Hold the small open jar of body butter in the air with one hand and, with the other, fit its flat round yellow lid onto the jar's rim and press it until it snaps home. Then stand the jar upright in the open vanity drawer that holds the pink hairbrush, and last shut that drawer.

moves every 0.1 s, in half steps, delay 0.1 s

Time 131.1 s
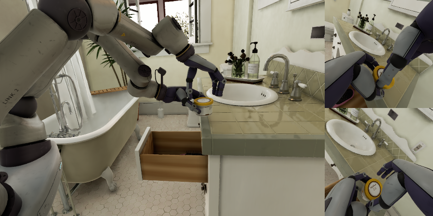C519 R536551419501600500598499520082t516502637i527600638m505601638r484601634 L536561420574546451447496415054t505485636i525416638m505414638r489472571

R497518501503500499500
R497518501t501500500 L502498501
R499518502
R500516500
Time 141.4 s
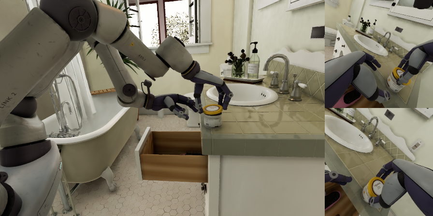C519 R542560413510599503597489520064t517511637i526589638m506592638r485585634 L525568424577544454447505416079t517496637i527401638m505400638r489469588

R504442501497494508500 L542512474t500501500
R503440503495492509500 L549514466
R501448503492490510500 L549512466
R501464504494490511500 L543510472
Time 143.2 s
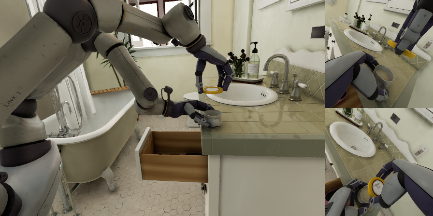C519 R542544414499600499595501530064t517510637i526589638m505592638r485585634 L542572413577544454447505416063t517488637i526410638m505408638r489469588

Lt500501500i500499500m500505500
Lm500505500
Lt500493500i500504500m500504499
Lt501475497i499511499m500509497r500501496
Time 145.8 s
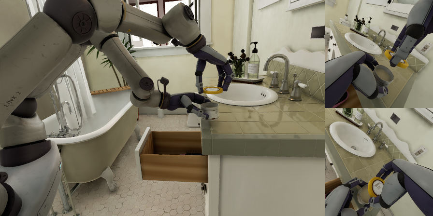C519 R542544414499600499595501530064t516511637i526589638m505592638r485585634 L539564414577544454447505416055t517484637i526412638m506413638r489472570

L496494501
hold
hold
hold
R496506501500504500500
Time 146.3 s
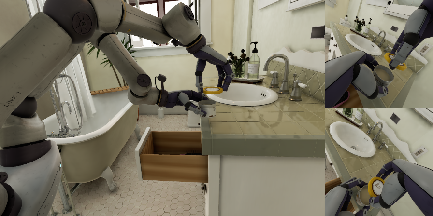C519 R542544414499600499595501530064t516511637i526589638m506592638r485585634 L537563414577544454447505416055t517484637i526412638m505413638r489472570

R489514503498508499500
R482524504498514499500 L498498499501500503500
R477534505498516499500 L498498499503500505500
R484534503
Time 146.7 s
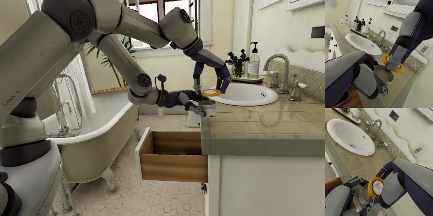C519 R540547414499600498597501524064t516511637i526589638m505592638r485585634 L537563414577545454447505416055t517484637i526412638m506413638r489472570

R495526503 L499500502501500503500
R500514500 L499500502499500502500
hold
hold
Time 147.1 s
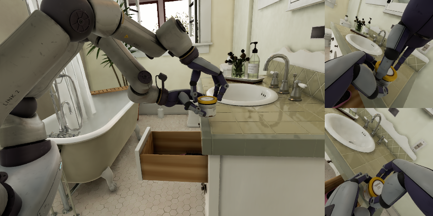C519 R538553415500600497598501520064t516511637i526589638m505592638r485585634 L537563414576547454447504416055t517484637i526412638m506413638r489472570

hold
R500504500
R502508501
R502508501
R501506503
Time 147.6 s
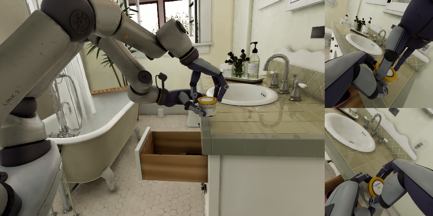C519 R538554414500600497598501520064t516511637i526589638m506592638r485585634 L537563414576547454447504416055t517484637i526412638m506413638r489472570

R499504502
R498502499
R497500497t502523497r500498499
R499502497
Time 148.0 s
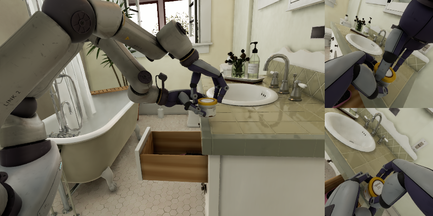C519 R538554415500600497598501520064t516511637i526589638m505592638r485585634 L537563414576547454447504416055t516484637i526412638m505413638r489472570

R503502499
R504502499
R502502501
R500506500
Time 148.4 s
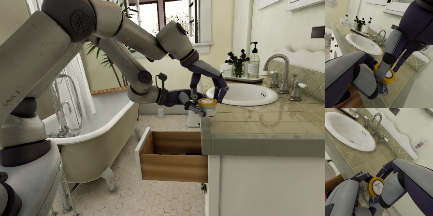C519 R538555414500600497598501520064t517511637i526589638m506592638r485585633 L537562414576547454446504416055t516484637i526412638m505413638r489472570

hold
R500502500
hold
hold
Rt500512500i500494500m500496500r500499500
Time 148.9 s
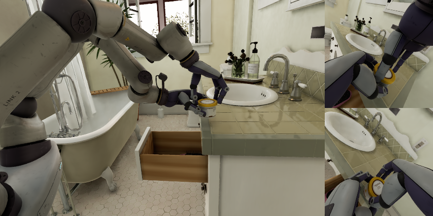C519 R538555414500600497598501520065t517510637i526589638m506592638r485585633 L537563414576547454446504416055t516484637i526412638m505413638r489472570

Rt501500500i500501500m500499500r500499500
Rt500499500m500501500r500501500
Rt500499500i500501500m500502500r500502500
Rt500499500i500502500m500503500r500503500
Rt500498500i500503500m500503500r500503500
Rt500496500i501506500m500503500r499509500
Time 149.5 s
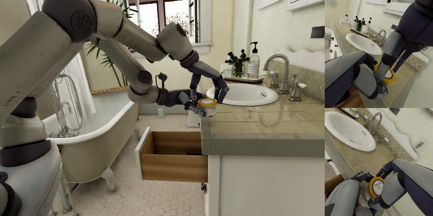C519 R538556414500600497598501520069t517507637i526591638m506595638r485587633 L537562414576547454446504416055t516484637i526412638m505413638r489472570

Rt500498500r499510500
hold
Rt499500500
hold
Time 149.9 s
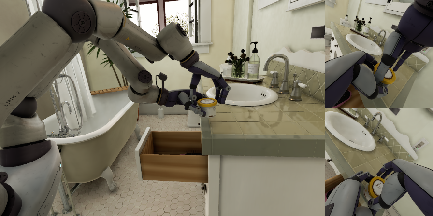C519 R538556414500600497598501520076t517505637i527597638m506597638r484597633 L537563414576547454446504416055t516484637i526412638m505413638r489472570

hold
Rt500501500
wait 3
R500496500
R500486500
R500480500
R499478502
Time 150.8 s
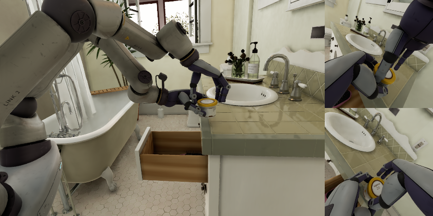C519 R539554414500600497598501520075t517506637i527597638m506597638r484597633 L537563414576547454446504416055t516484637i526412638m505413638r489472570

R497482501
hold
hold
hold
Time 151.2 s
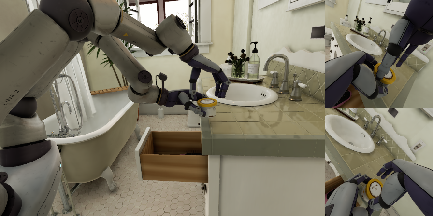C519 R538551414500600497598501520075t517506637i527597638m506597638r484597633 L537563414576547454446504416055t516484637i526412638m505413638r489472570

Rt500505500i499494500m500494500r501494500
R501500498500502500500t500511500i499488500m500489500r501488500
Rt500511500i499488500m500488500r501488500
R501500498503500499500t500511500i499488500m500488500r501488500 L500500500499500502500
R501500496t500510500i499494500m500493500r501494500
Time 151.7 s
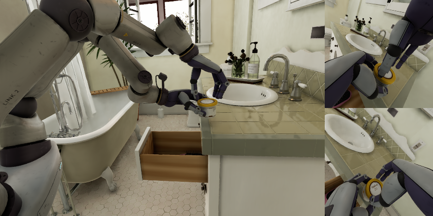C519 R538551414500600498598501520053t517516637i526585638m506586638r485585633 L537563414575547454446504416055t516484637i526412638m506413638r489472570

R500500494503500499500t500508500i500495500m500494500r500496500 L500498500499500502500
Rt500503500i500496500m500496500r500496500
R499500497503500499500t500499500i500499500m500499500 L500498500499500502500
R501500498t500505499i500496499m500497499
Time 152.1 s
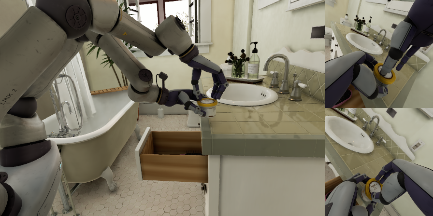C519 R538551414501600499598499520037t517524637i525577638m505578638r486578633 L537563414575548454446503416055t516484637i526412638m506413638r489472570

Rt500502500i500499500m500499500
Rt500505499i500497499m500498499 Lt505460488
Rt500499500i500501500m500501500
hold
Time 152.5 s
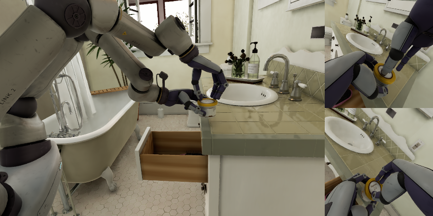C519 R538551413501600500598499520031t517528636i525575637m506576637r486577633 L537563414575548454446502416055t517484637i526412638m506413638r489472570

hold
R500504500
R500508500
R500510500 L500496500
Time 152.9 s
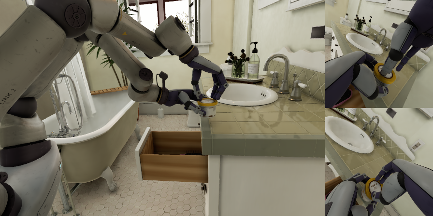C519 R538551413501600500598499520034t517526637i525577637m506577638r486577633 L537563414575548454446502416055t518484637i526412638m505413638r489472570

R500510500t500501500i500501500 L500494500
R500514500t500506499i500498500m500499500 L500490500498500499500
R500518500t500511498i500495499m500497499 L500486500
R500522500t501515497i499493499m500497499 L499482502
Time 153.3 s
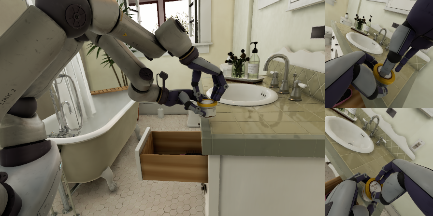C519 R538552413501600500598499520033t517526636i525576637m505576637r486577633 L537563414574548453446501416055t515483637i526412638m505412638r489472570

R500526500 L499480502
R499530497t500507499i500498500 L499476502t507461489
R499534497t500501500i500500501m500501501 L501472503
R499536497t499497501i500502500 L501470503
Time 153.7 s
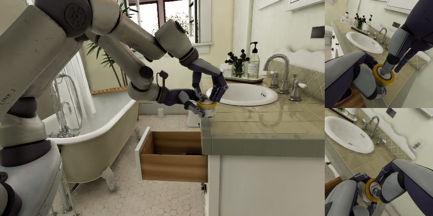C519 R539553413502600501598498520019t518536634i524571637m506573636r486577633 L537562414574549453446500416055t511483636i526413638m506412639r489472570

R500500500500500500500t499495502i500503501m500502501 L500500500500500500500
hold
hold
Lt505460489m500522493
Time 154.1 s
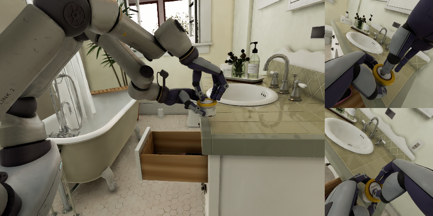C519 R539552413503600501598497520024t517533636i524573637m505574637r486577633 L537562414574548453446500416055t513484637i526413638m505412639r489472570

Rt500498500
Rt500497500
R500504500500498500500i500501500m500501501
R500502500500496500500t500496501m500502501
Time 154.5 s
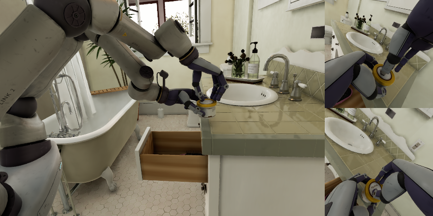C519 R539552413502600501598497520025t517533635i524573637m505574637r486577633 L537562414574548453446500416055t512484636i526413638m505412639r489472570

R498500499500492500500i500502500
R499498497499486502500t500496501 L500498500499500502500
R499498497497480501500
R498498499498476499500 L500498500501500503500t505461489
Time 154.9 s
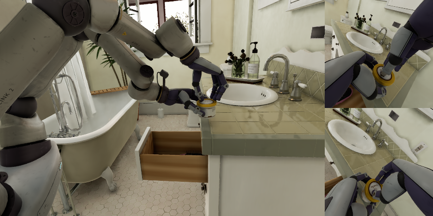C519 R539552413502600501596498528029t518530636i525575637m506576638r486577633 L537562414573549453446499416055t512484636i526413638m505412639r489472570

R498498499500472500500t499497500
R499498497499472502500
R499500497499474502500
R499500497499478502500t500499500i500501500
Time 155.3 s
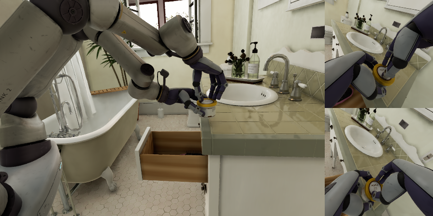C519 R538552413501600501588499547032t517527636i525575637m505576638r486577633 L537562414573550453446499416055t511484636i526413638m505412639r489472570

R499500497497484501500
R500500500498490499500 L499496502
R499502502500494500500 L500494500
R500508500 L500492500t504460489
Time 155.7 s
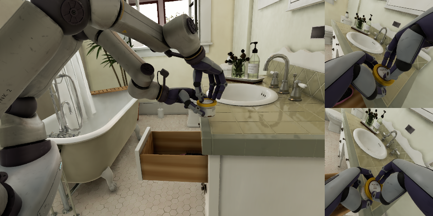C519 R538552413501600500583499556033t517527636i525576638m505576638r486577633 L537562414573550453446499416055t511484636i526413638m506412639r489472570

R500512500m500501500 L500488500
R498514499t499500501i500501501 L500484500500500500500
R498520499 L500482500
R498526499m500502501 L500482500
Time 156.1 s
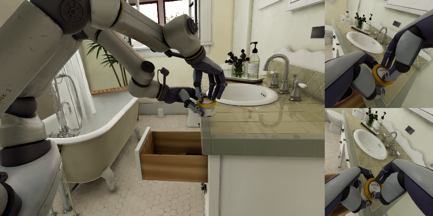C519 R538551413501600501582498557034t517525637i525575637m505576637r486577633 L537561414572551453447498416054t507483636i526413638m505411639r489472570

R498532499i500503501m500502501 L499480502t512461490
R498538499i500504501 L499478502
R496542499t498503499i500505501m500503501 L499476502
R496546499 L499472502
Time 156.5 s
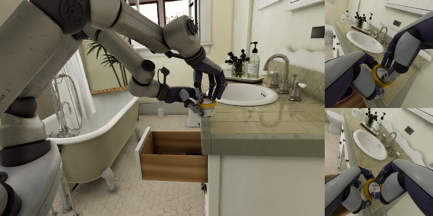C519 R538552413502600502582497557034t517524637i524573637m506575637r486577633 L537561414572551453447497416054t506482636i526413638m506411639r489472570

R498548499i501506501m500504501
R498550499t498504500i501507502m500504502
R496550499t497505499i501508502 L499474502
R497550497i501509502m500505502 L499476502
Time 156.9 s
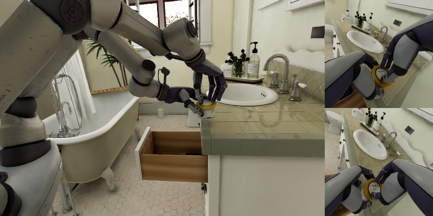C519 R538553413502600502582497557034t517524637i524573637m505575637r486577633 L537562414572551453447497415055t505483636i526413638m505411639r489472570

R499550497t497506499 L500480500
Ri501510503 L500484500
R498538499t497506500 L499486502
R496528499i501510502m500504502 L499488502
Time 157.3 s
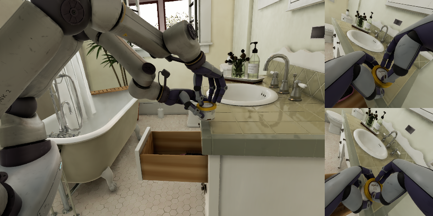C519 R538555413502600502582497557034t517525637i525574638m505577638r486577633 L537563414572551453447497415055t507483636i526413638m505411639r489472570

R498516499i501510501 L497486501
R498506499 L497486501
R498500499t498503499m500501500 L498490499
R500498500m500499500
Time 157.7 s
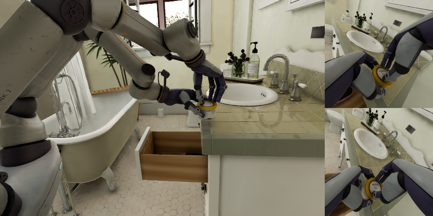C519 R538554413501600501582499557035t515529637i525580639m505580639r486577633 L537563414573550453447498415055t509483636i526413638m505412639r489472570

R499496502t499501500i500504501
R499494502t500499500i500502501m500498500
R500494500t501498500i500501500m500498499
Rt502497500i500496499m500498499
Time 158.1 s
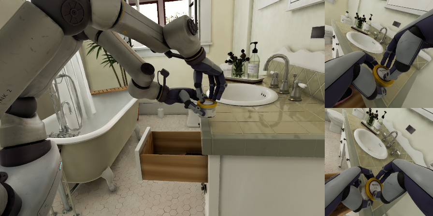C519 R538552413501600500582499557035t514529636i525583640m506579639r486577633 L537562414573550453446499416055t512484637i526413638m506412638r489472570

Ri499494498 Lt506460489
Rt501498500
hold
Ri500499500
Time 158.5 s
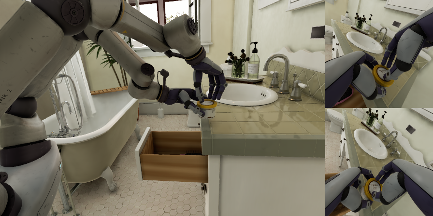C519 R538552413500600500582500557035t516526636i525577638m505577638r486577633 L537562414573550453446499416055t511484636i526413638m505412638r489472570

R500498500t500495501i500503501m500504500r500505500 Lt505460489
R500496500t500490501i501509501m500510500r499510500 L507506498
R500496500t500485500i501514500m500514500r499514500 L514512496
R504500499500502500500t501483500i502516500m500516500r499516500 L523524495
R509506499500506500500t501484500i501515500m500515500r499515500 L527532494
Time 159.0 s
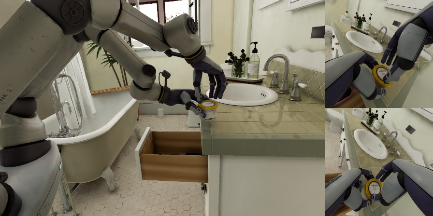C519 R538551413500600500582500557053t516517637i526586638m505587638r485587633 L538563413573550453446499416055t509484636i526413638m506412638r489472570

R516518497500508500500 L520532496
R520524498500510500500 L511524497
R522528499500512500500 L506518500
R518528497500510500500 L504514499499500502500
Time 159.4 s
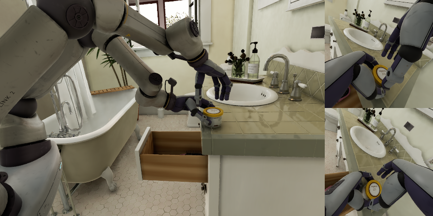C519 R541554412500600500585500552084t517501637i527601639m506601638r484601634 L543570412573550453446499416055t509484636i526413638m506412638r489472570

R511522497
R504514499500502500500
R502508501 L498506499500500500500
R500502500 Lt504460489
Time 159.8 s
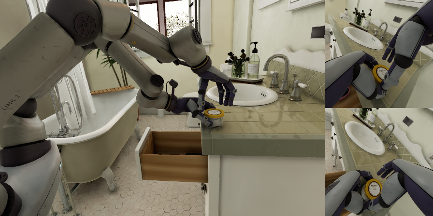C519 R544559412500600500588500548084t517501637i527601639m505602638r484602634 L543571413573550453446498416055t511484636i526413638m506412638r489472570

hold
hold
Rt500501500i500499500m500498500r500498500 L499502497t502471494i499514498m500515496
Ri500501500m500499500 Lt500492499i500504500m500505499
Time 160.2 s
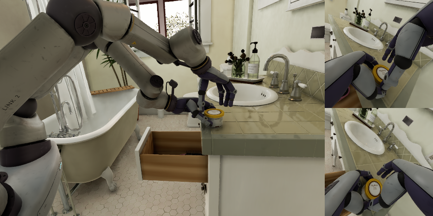C519 R544560412500600500588500548084t517501637i527601639m506602638r484602634 L543571413573550453446498416055t511484636i526413638m505412638r489472570

Rt500508500i500497500m500497499 L501502498t500501500i500499500m500499500
Rt500502500i500499500m500499500 Lt500501500i500499500m500499500
Rt500505500i500497500m500497500 L500500500t500501500i500498500m500498500
Rt499498499i500500499m500501500 L497500501t500501500i500498500m500498500
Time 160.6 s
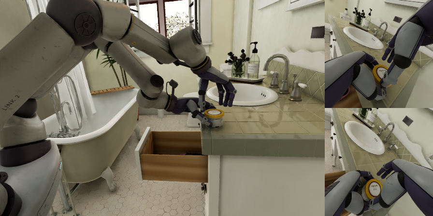C519 R544560412500600500588500548078t517505637i527599638m505599638r484600634 L543571412573550453446498416060t511487636i526411638m506410638r489472570

Rm500501500 L492498506t502506500i501494500m500494500r500500504
Ri500501500 L484496510t504511500i501488500m500490500r500499510
Rt500499500 L470494520t504513500i501485500m500486499r500499510
L457492528t503508500i501492500m500492499r500498510
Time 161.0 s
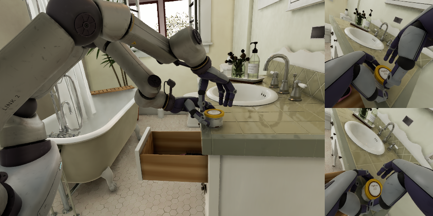C519 R544560412500600500588500548080t516504636i527599638m505600638r484600634 L541571414572550453446498416077t513495637i527401638m506402638r489472577

R500504500 L443488538t502503500i500499500m500498500r500498508
R500508500 L436490542m500501500
R499514502 L441492539r500499503
R499518502 L451494532
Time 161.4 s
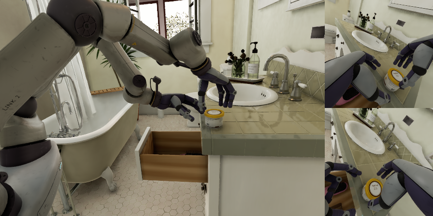C519 R544561412500600500588500548080t516503637i527599638m505600638r484600634 L528569422573550453446498416087t516500637i527397638m505397638r489470587

R499520502 L467496523r500500501
R499520502 L478498516
R500516500
R500510500 L497500501
